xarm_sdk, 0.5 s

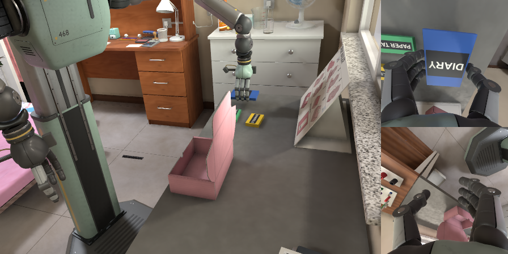R 365 -350 965, 13 9 -99, -86 51 -7, 58, tips 0 -39 145, 23 37 147, 0 37 147, -23 37 146. L 406 606 822, 0 0 -100, -26 96 0, 80, tips 0 52 145, 23 -45 146, 0 -45 146, -23 -46 146. Base. Camera 1021 -619 1439, -54 68 -49, 82 57 -10
right.set_servo_cartesian([365.5, -350.2, 964.6, -175.9, 8.3, -120.1])
right.set_gripper_position(393)
right.move_thumb(0.0, -39.2, 145.1)
right.move_index(23.0, 36.8, 146.7)
right.move_middle(0.0, 36.8, 146.5)
right.move_ring(-23.0, 36.6, 146.5)
left.set_servo_cartesian([406.0, 606.5, 821.8, 179.8, 0.0, -164.8])
left.set_gripper_position(540)
left.move_thumb(0.0, 52.4, 144.7)
left.move_index(23.0, -45.0, 146.3)
left.move_middle(0.0, -45.4, 146.4)
left.move_ring(-23.0, -45.7, 146.4)
base.move(0.0, 0.0, 0.0)

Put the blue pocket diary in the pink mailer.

right.set_servo_cartesian([365.5, -350.8, 964.0, -176.0, 8.4, -120.1])
right.set_gripper_position(396)
right.move_thumb(0.0, -39.6, 145.1)
right.move_index(23.0, 36.6, 147.4)
right.move_middle(0.0, 37.1, 146.9)
right.move_ring(-23.0, 36.9, 147.0)
left.set_servo_cartesian([424.0, 505.8, 889.7, 179.7, -0.1, -164.8])
left.set_gripper_position(440)
left.move_thumb(0.0, 40.0, 144.7)
left.move_index(23.0, -37.0, 146.1)
left.move_middle(0.0, -37.7, 146.2)
left.move_ring(-23.0, -37.9, 146.2)
base.move(0.2, -0.1, 0.0)
